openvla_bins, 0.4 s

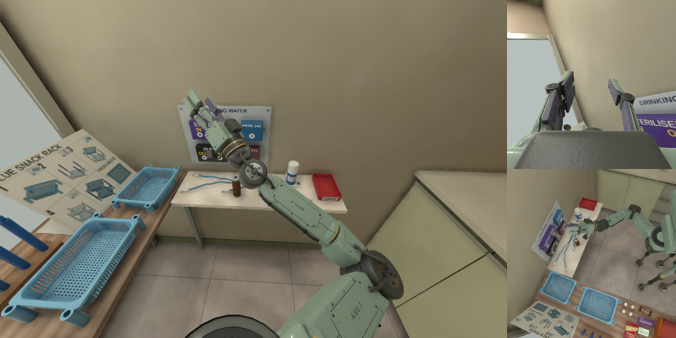R -143 -184 478, -57 -81 13, 47 -20 86, 58. Base. Head -16 38. Camera 555, 0 -79 -62

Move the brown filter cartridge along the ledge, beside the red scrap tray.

151 124 170 71 154 157 124 128 128 128 128 128
